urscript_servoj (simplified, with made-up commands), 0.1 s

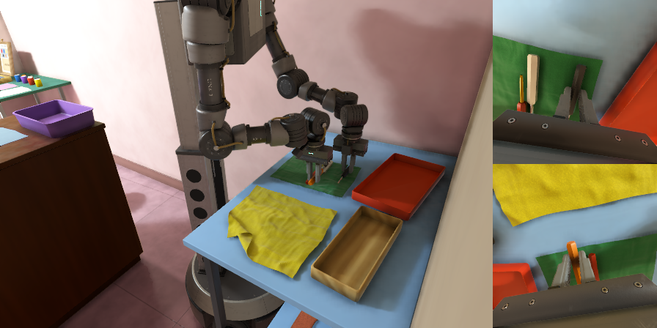R joints -8 0 -19 106 -23 -96 -27, 334 -124 55, 4 2 -100, -93 37 -3, 16. L joints 22 -9 -30 62 -42 -84 -40, 453 -1 27, -1 0 -100, 93 -38 -1, 16. Torso joints 924. Base. Camera 339 -1032 623, -22 84 -49, 97 22 -7
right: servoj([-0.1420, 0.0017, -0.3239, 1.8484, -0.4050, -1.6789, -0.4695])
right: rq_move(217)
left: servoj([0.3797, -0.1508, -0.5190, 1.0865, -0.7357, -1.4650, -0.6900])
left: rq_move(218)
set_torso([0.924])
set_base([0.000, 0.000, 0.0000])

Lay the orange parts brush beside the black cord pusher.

right: servoj([-0.1431, 0.0009, -0.3217, 1.8491, -0.4053, -1.6787, -0.4716])
right: rq_move(254)
left: servoj([0.3891, -0.1405, -0.5513, 1.0588, -0.7126, -1.4237, -0.6902])
left: rq_move(183)
set_base([0.000, 0.000, -0.0001])
